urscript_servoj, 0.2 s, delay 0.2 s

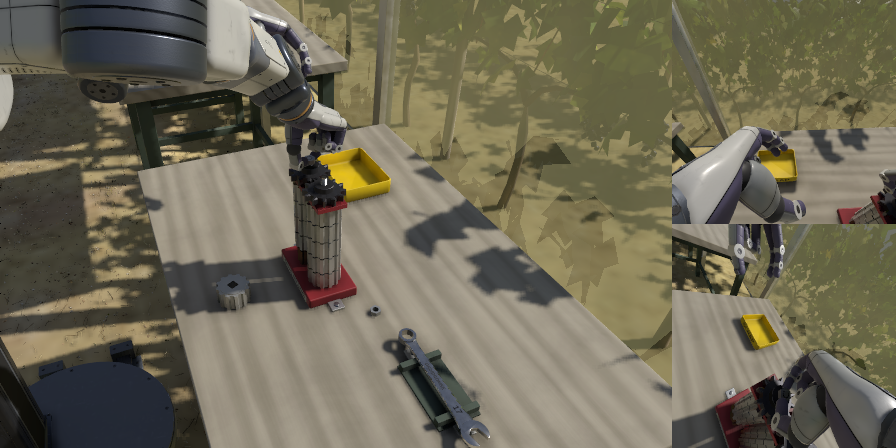R joints 107 48 -129 112 61 -32 50, 542 -168 219, 0 0 -100, 85 53 -1, 5, tips 18 32 106, 18 60 108, 6 44 63, -10 41 57, -22 41 52. L joints 33 16 -30 115 21 -86 68, 574 40 292, 15 -56 -82, -97 -26 0, 72, tips 15 -3 124, 24 -90 125, 6 -90 125, -10 -40 66, -21 -39 60. Torso joints 765. Base. Camera 274 -877 677, 32 73 -61, 92 -40 1
servoj([1.8761, 0.8397, -2.2520, 1.9544, 1.0588, -0.5650, 0.8668]) # right
rq_move(242) # right
set_thumb([0.018, 0.032, 0.106]) # right
set_index([0.018, 0.060, 0.108]) # right
set_middle([0.006, 0.044, 0.063]) # right
set_ring([-0.010, 0.041, 0.057]) # right
set_little([-0.022, 0.041, 0.052]) # right
servoj([0.5822, 0.2754, -0.5193, 2.0114, 0.3593, -1.5045, 1.1871]) # left
rq_move(64) # left
set_thumb([0.015, -0.003, 0.124]) # left
set_index([0.024, -0.090, 0.125]) # left
set_middle([0.006, -0.090, 0.125]) # left
set_ring([-0.010, -0.040, 0.066]) # left
set_little([-0.021, -0.039, 0.060]) # left
set_torso([0.765])
set_base([0.000, 0.000, 0.0000])

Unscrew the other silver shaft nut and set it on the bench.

servoj([1.8465, 0.8472, -2.2250, 1.8159, 1.7462, -0.4604, -0.1488]) # right
rq_move(255) # right
set_thumb([0.018, 0.038, 0.104]) # right
set_index([0.019, 0.052, 0.104]) # right
set_middle([0.006, 0.045, 0.062]) # right
set_little([-0.021, 0.041, 0.052]) # right
servoj([0.5841, 0.2744, -0.5197, 2.0078, 0.3599, -1.5050, 1.1865]) # left
set_middle([0.006, -0.089, 0.125]) # left
set_little([-0.020, -0.039, 0.060]) # left
set_base([0.000, 0.000, -0.0001])
